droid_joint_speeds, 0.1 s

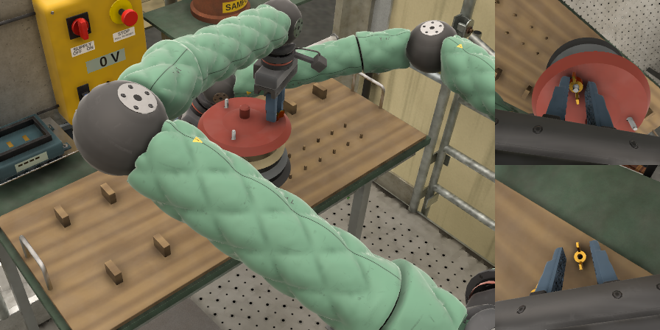R joints 93 15 -107 70 -92 36 14, 1025 110 55, 45 45 -77, 71 -71 0, 34. L joints 123 30 -113 108 115 -78 93, 705 40 281, 0 0 -100, -41 91 0, 22. Torso joints 523. Base. Camera -57 746 1043, 58 -48 -66, -63 -78 1

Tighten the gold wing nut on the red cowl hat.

[0.00, 0.00, 0.00, 0.00, 0.00, 0.00, 0.00, 0.69, -0.01, 0.00, 0.00, -0.02, 0.01, -0.01, -0.02, 1.00, 0.000, 0.000, 0.000, 0.00]
